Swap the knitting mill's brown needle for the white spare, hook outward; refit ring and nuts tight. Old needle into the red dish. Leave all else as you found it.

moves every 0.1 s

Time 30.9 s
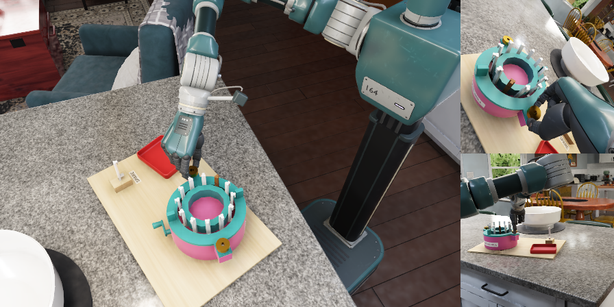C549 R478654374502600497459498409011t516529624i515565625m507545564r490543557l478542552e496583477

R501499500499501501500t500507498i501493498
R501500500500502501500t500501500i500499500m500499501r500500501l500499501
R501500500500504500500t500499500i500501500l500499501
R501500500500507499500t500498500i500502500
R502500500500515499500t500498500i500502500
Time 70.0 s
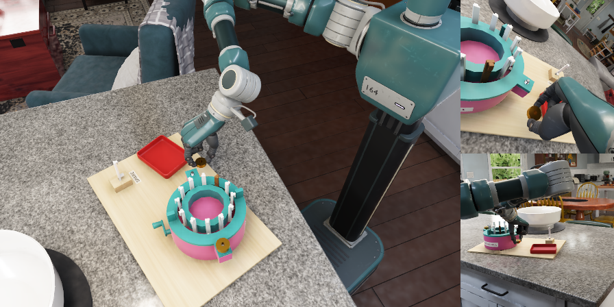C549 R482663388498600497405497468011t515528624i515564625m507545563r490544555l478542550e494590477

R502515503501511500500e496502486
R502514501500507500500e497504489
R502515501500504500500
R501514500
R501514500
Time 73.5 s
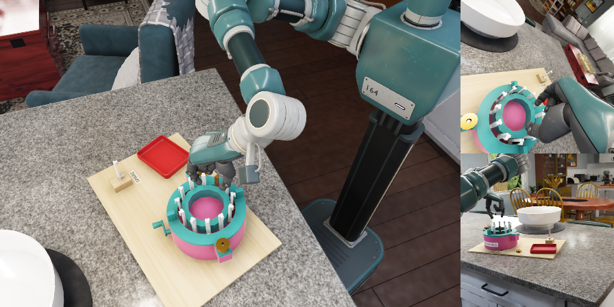C549 R491637348498600504404497528020t515522624i515571626m506544574r490540566l479539560e499573423

R513503446501512501500
R513507449501512500500
R511513456501511500500
R508517467500509500500
R504519482
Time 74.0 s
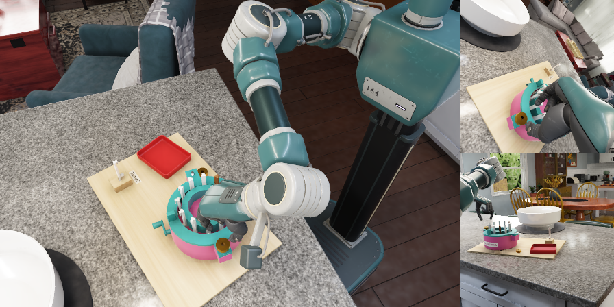C549 R496643326499600507411496545020t515522624i515571626m506544574r490540566l479539560e512581396

R501516494
R500509501
hold
hold
R501499500
hold
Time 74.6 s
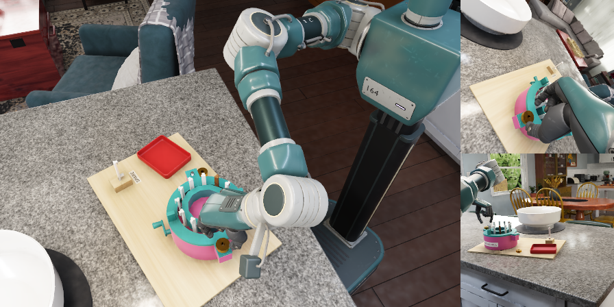C549 R496646326498600506411496545020t515522624i515571626m506544574r490540566l479539560e513583394

R501499500500501500500
hold
R501499500
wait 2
R501500501
hold
R502504502
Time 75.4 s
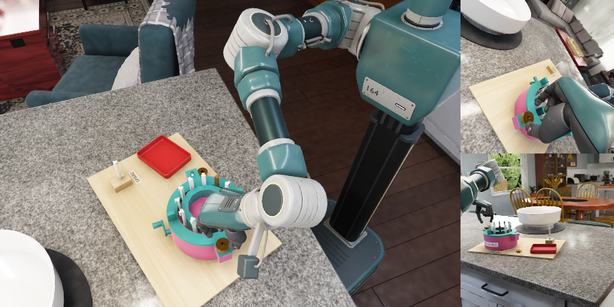C549 R496646326499600506411496546020t515522624i515571626m506544574r490540566l479539560e513583394

R504508503
R504512503
R503514503
R502514502
R502511501
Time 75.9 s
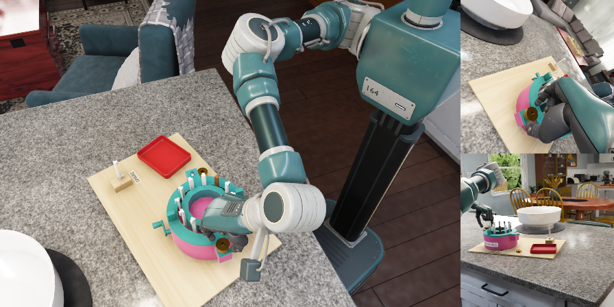C549 R497652327499600506411496546020t515522624i515571626m506544574r490540566l479539560e512586394

R501507500
hold
hold
hold
R502499500500499501500t500504500i500494499
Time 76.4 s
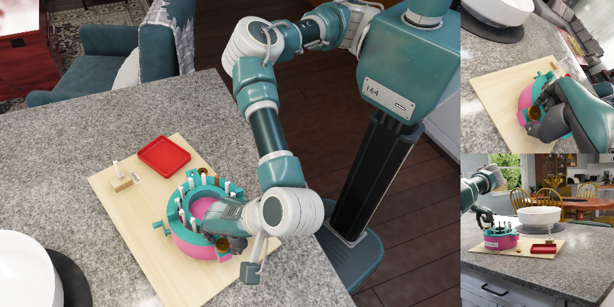C549 R497654327499600506411496546020t515522624i515571626m506544574r490540566l479539560e512587394

R502498501500498500500i500493499
R502499501500496500500t500504500i500494500
R501499501501492500500t500504500i500501500
R502499500501480499500t500505499i501494498
R501499500501468498500t501519494i503479493m500500498r500500498l500500498
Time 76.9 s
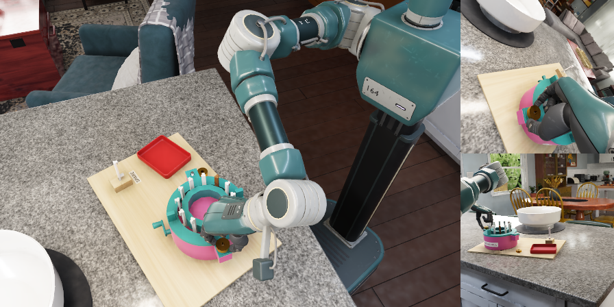C549 R497654327498600507403497526012t516528624i515567625m506544574r490540566l479539560e510585396

R500499501500467498500t503530488i506467486m500500497r500500497l501500497
R501499501500474499500t503534485i507464483m500500497r500500497
R502499500500486499500t501534485m500500497r500500497l501501497
Rt499532486i506468485m500500497r500500497
R502499500500499500500t498528489i505472488m500500497r500500497l500500498
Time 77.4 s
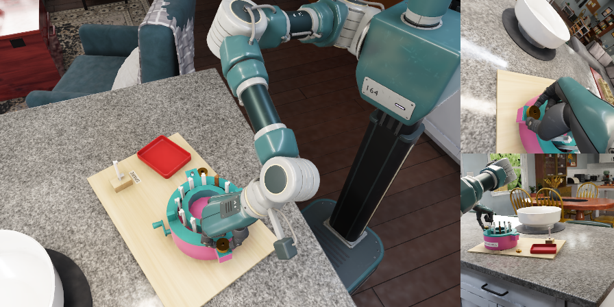C549 R497654327498600506400499495009t518529624i515564625m506544569r490540561l479540555e505583405

Rt498523492i504476491m500500497r500500497l500500498
Rt498518494i503480493m500500497l500500498
R501499500500499500500t498514496i502484495m500500497r500501497l500501498
R501499501500493500500t498511497i502487496m500500497l500501498
R502499501501484499500t498510497i502488497
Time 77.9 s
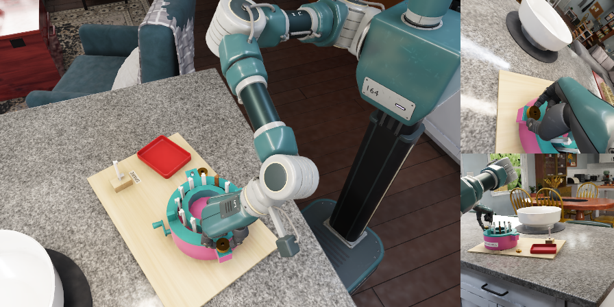C549 R496654327498600506401499488011t517528624i515565625m506544564r490541557l479541552e504582406

R501499501501475498500t498510497i502489497m500501498r499501499l500501499
R501500501501469498500t498512497i502486496
R501500501500462498500t498515496i502483495r500501499
R501500501501457498500t499517495i503482494r500502499
R500500501501455497500t498516495
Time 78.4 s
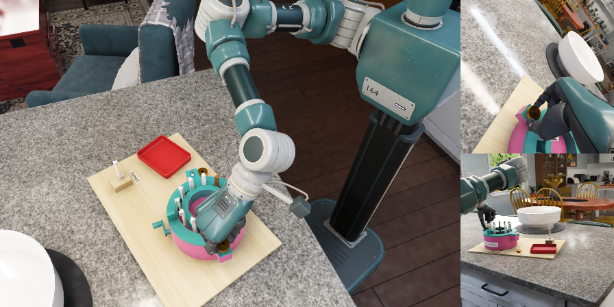C549 R496654327498600507427503432011t517529624i515565625m506545563r490543556l478541551e497582419

R500499501501457497500t498515496i503483495
R500499501500465498500e492507520
R500499500500475499500
R500499500500487499500t498513496i502485496
Rt498512496i502487496
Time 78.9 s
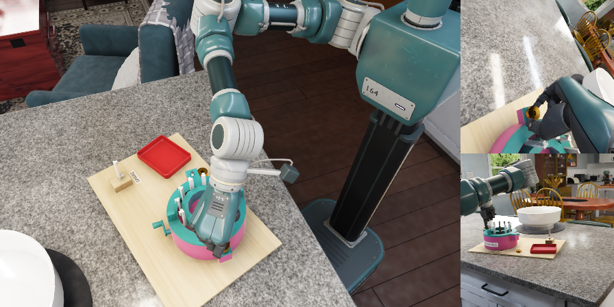C549 R496654327498600506465505406012t516528624i516564625m506545563r490543556l478542551e494585428

Rt497510497i501489497
Rt497508497i501491497
R501500501t498506498i501494498
R501500501501501500500t500502500i501498500
R502500501501503500500t501500500i500500501
R502500501500506501500t500499500i500501500
R502501501500511501500t500498500i500501500
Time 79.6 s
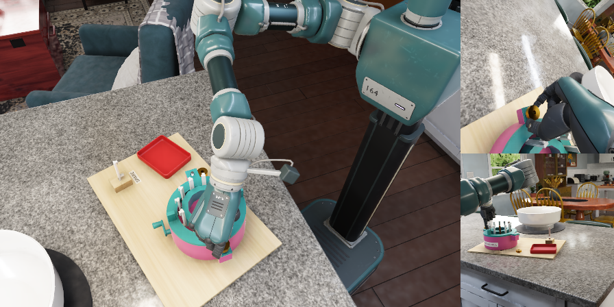C549 R496654327498600506461505408014t516527624i516567626m506545563r490543556l478542551e494585428

R502501500500522501500t500497500i500501499
R502500500500534502500t500496500i500502499
R502500500499544503500i500502499
R503499499499550503500i500502500m500500501
R503499499499553503500m500499505r500499502l500499504
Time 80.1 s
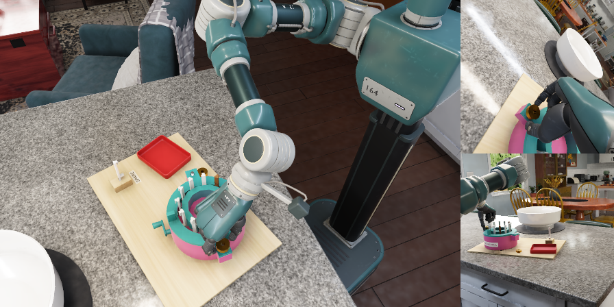C549 R496654327499600506415502448020t516523624i516570625m506545563r490543556l478542551e499582416

R502499499499553504500t499500500m500498507r500498506l500499503
R502500500499553504500m500499507r500499504l501498506
R502500500499551503500i499500500m500500506r500498506l501499504
R503499500500541502500r500499505l500500503
R503500500500529501500r500499503l500500502
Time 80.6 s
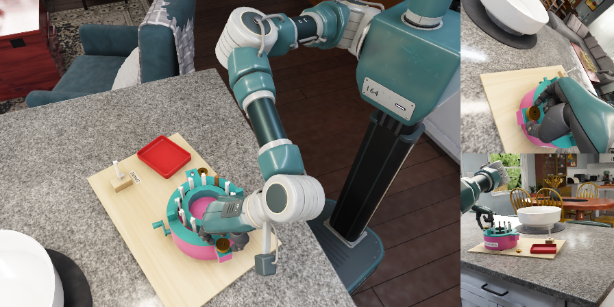C549 R497654327498600506406496533019t515522624i515571625m506543573r490540564l478540558e510585397

R502499500500515501500m500500501r500500502
Rm500500501
hold
hold
R501500500t500502500i500498500
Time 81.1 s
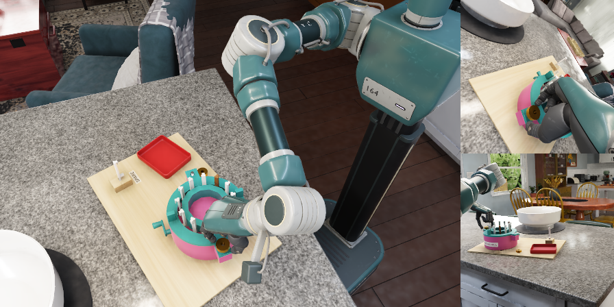C549 R497654327498600506411496545019t515523624i515571625m506543574r490540566l478539559e512587394

R501500500500498500500t500504500i500496500
R501500500500496500500t500504500i500496500
R501499501500492500500t499500500i501500500
R501499501501480499500t500504499i501495499r500500499
R501500501501467498500t500509498i501490498m500500497r500500497l501500498
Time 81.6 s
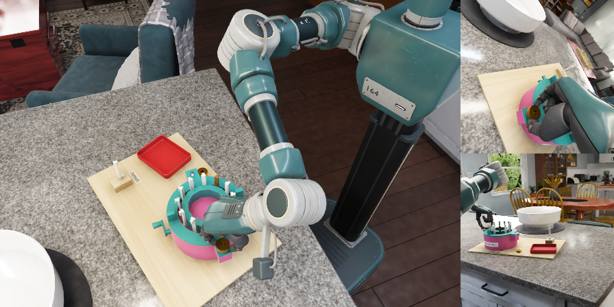C549 R497654327498600507403496525012t515527624i516566625m506543574r490540565l478539559e510585396

R501500501501456497500t501514497i501486497
R501499501501449497500m500500497r500500497l501500497
R501499501501446497500t500512497i502487497m500500497r500500497
R501500501501445497500i502487496m500500497r500500497l500500498
R501500500501445496500t499511497i502489497m500500497r500500497l500500498e481503541
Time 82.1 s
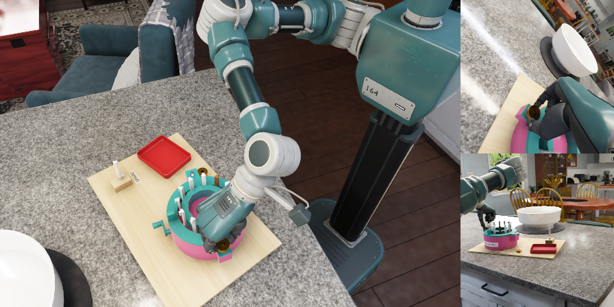C549 R496654327498600507421503439010t516529624i515565625m507543568r490540560l479539555e499582416

R501500500501448496500t499509498i502491498m500500497l500501498
R501500500500459497500t498507498i501492498m500500497r500501497l500501498
R501500500500471498500i501492498m500500497l500501498
R501500500500485499500t498505498i501493498m500501498l500501498
Rt498505499i501494499r499501499
